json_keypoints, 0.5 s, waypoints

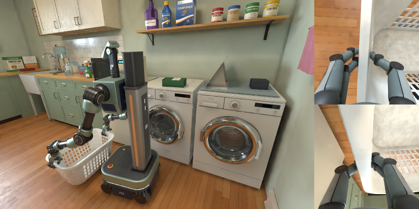R 468 -260 299, 34 -6 -94, 17 98 0, 0, tips 0 -2 142, 12 1 145, -12 5 145. L 567 283 301, 34 -6 -94, -17 -98 0, 8, tips 0 14 144, 12 -16 146, -12 -6 146. Base. Camera -576 946 1195, 29 -89 -35, -95 -30 -3
{"right": {"points": [427.1, -253.4, 411.7, 465.8, -269.9, 298.8, 469.3, -250.2, 298.9], "thumb": [0.0, -2.4, 142.1], "index": [11.5, 1.1, 144.5], "middle": [-11.5, 5.0, 144.5]}, "left": {"points": [526.4, 290.1, 413.2, 564.9, 268.9, 300.7, 569.7, 296.2, 300.6], "thumb": [0.0, 14.1, 144.2], "index": [11.5, -15.6, 146.3], "middle": [-11.5, -6.0, 145.8]}, "base": [0.0, 0.0, 0.000]}

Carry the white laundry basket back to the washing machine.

{"right": {"points": [426.9, -253.1, 413.3, 465.6, -269.9, 300.5, 469.1, -250.2, 300.6], "thumb": [0.0, 10.6, 136.1], "index": [11.5, -12.9, 137.6], "middle": [-11.5, -11.0, 136.5]}, "left": {"points": [526.3, 289.2, 414.1, 565.6, 272.9, 301.5, 569.1, 292.6, 301.6], "thumb": [0.0, -5.2, 134.5], "index": [11.5, 2.1, 139.1], "middle": [-11.5, 6.4, 140.4]}, "base": [13.3, -6.0, 0.093]}
